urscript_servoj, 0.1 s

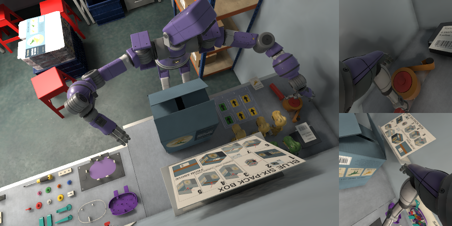R joints 123 71 -56 79 105 -91 -33, 501 -400 1239, 18 0 -98, 70 71 12, 96, tips 15 -36 106, 21 130 107, 4 130 108, -13 131 104. L joints 104 75 -97 55 63 -54 67, 467 705 903, 0 0 -100, -32 -95 0, 96, tips 15 24 116, 21 -118 117, 4 -118 118, -13 -119 114. Torso joints 436. Base. Camera 789 -135 2097, -35 1 -94, 23 97 -8
servoj([2.1504, 1.2386, -0.9731, 1.3806, 1.8262, -1.5878, -0.5734]) # right
rq_move(0) # right
set_thumb([0.015, -0.036, 0.106]) # right
set_index([0.021, 0.130, 0.107]) # right
set_middle([0.004, 0.130, 0.108]) # right
set_ring([-0.013, 0.131, 0.104]) # right
servoj([1.8166, 1.3070, -1.6883, 0.9628, 1.0961, -0.9399, 1.1625]) # left
rq_move(0) # left
set_thumb([0.015, 0.024, 0.116]) # left
set_index([0.021, -0.118, 0.117]) # left
set_middle([0.004, -0.118, 0.118]) # left
set_ring([-0.013, -0.119, 0.114]) # left
set_torso([0.436])
set_base([0.000, 0.000, 0.0000])

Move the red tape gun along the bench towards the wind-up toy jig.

servoj([2.1505, 1.2374, -0.9733, 1.3797, 1.8257, -1.5880, -0.5734]) # right
set_thumb([0.015, -0.036, 0.107]) # right
set_index([0.021, 0.129, 0.108]) # right
set_middle([0.003, 0.129, 0.109]) # right
servoj([1.7995, 1.2929, -1.6919, 0.9422, 1.1020, -0.9210, 1.1658]) # left
set_thumb([0.015, 0.024, 0.115]) # left
set_index([0.021, -0.117, 0.117]) # left
set_middle([0.004, -0.119, 0.118]) # left
set_base([0.000, 0.000, -0.0001])
